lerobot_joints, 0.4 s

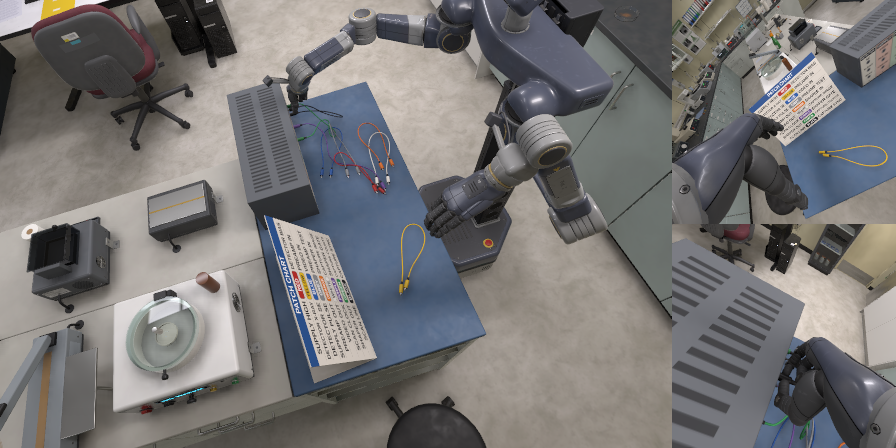R joints 28 89 -83 57 58 -100 123, 641 -283 986, 21 19 -96, -5 -98 -20, 0, tips 17 36 105, 19 56 107, 7 45 62, -10 43 55, -22 42 50. L joints 81 99 -30 86 90 -113 9, 375 432 1261, 0 0 -100, -100 0 0, 96, tips 15 12 123, 21 -106 124, 4 -106 125, -13 -107 122, -28 -104 102. Torso joints 562. Base. Camera 641 761 1994, -2 -47 -88, -96 27 -12
{"right_j1.pos": 28.4, "right_j2.pos": 89.1, "right_j3.pos": -83.1, "right_j4.pos": 57.2, "right_j5.pos": 58.1, "right_j6.pos": -99.7, "right_j7.pos": 122.5, "right_grip.pos": 0, "right_thumb_x.pos": 16.8, "right_thumb_y.pos": 35.6, "right_thumb_z.pos": 105.1, "right_index_x.pos": 18.5, "right_index_y.pos": 56.4, "right_index_z.pos": 107.3, "right_middle_x.pos": 6.6, "right_middle_y.pos": 45.4, "right_middle_z.pos": 62.1, "right_ring_x.pos": -10.0, "right_ring_y.pos": 43.3, "right_ring_z.pos": 55.4, "right_little_x.pos": -21.9, "right_little_y.pos": 42.4, "right_little_z.pos": 50.4, "left_j1.pos": 80.8, "left_j2.pos": 98.8, "left_j3.pos": -30.2, "left_j4.pos": 85.6, "left_j5.pos": 89.9, "left_j6.pos": -113.4, "left_j7.pos": 8.5, "left_grip.pos": 100, "left_thumb_x.pos": 15.0, "left_thumb_y.pos": 12.0, "left_thumb_z.pos": 123.1, "left_index_x.pos": 21.1, "left_index_y.pos": -105.7, "left_index_z.pos": 124.2, "left_middle_x.pos": 4.0, "left_middle_y.pos": -106.2, "left_middle_z.pos": 125.3, "left_ring_x.pos": -12.5, "left_ring_y.pos": -106.9, "left_ring_z.pos": 121.5, "left_little_x.pos": -28.1, "left_little_y.pos": -104.4, "left_little_z.pos": 102.2, "t1.pos": 562.0, "forward.pos": 0.0, "left.pos": 0.0, "turn_left.pos": 0.0}

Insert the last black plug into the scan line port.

{"right_j1.pos": 26.3, "right_j2.pos": 89.2, "right_j3.pos": -83.1, "right_j4.pos": 53.6, "right_j5.pos": 57.7, "right_j6.pos": -98.4, "right_j7.pos": 121.1, "right_grip.pos": 0, "right_thumb_x.pos": 20.8, "right_thumb_y.pos": 51.9, "right_thumb_z.pos": 96.9, "right_index_x.pos": 22.5, "right_index_y.pos": 40.5, "right_index_z.pos": 97.2, "right_middle_x.pos": 6.6, "right_middle_y.pos": 44.6, "right_middle_z.pos": 62.3, "right_ring_x.pos": -10.1, "right_ring_y.pos": 43.5, "right_ring_z.pos": 55.2, "right_little_x.pos": -21.4, "right_little_y.pos": 42.3, "right_little_z.pos": 49.8, "left_j1.pos": 80.6, "left_j2.pos": 98.8, "left_j3.pos": -30.5, "left_j4.pos": 85.4, "left_j5.pos": 89.6, "left_j6.pos": -113.2, "left_j7.pos": 8.4, "left_grip.pos": 100, "left_thumb_x.pos": 15.0, "left_thumb_y.pos": 12.0, "left_thumb_z.pos": 123.1, "left_index_x.pos": 21.1, "left_index_y.pos": -105.7, "left_index_z.pos": 124.2, "left_middle_x.pos": 4.0, "left_middle_y.pos": -106.2, "left_middle_z.pos": 125.3, "left_ring_x.pos": -12.5, "left_ring_y.pos": -106.9, "left_ring_z.pos": 121.5, "left_little_x.pos": -28.1, "left_little_y.pos": -104.4, "left_little_z.pos": 102.2, "t1.pos": 562.0, "forward.pos": 0.0, "left.pos": 0.0, "turn_left.pos": 0.0}
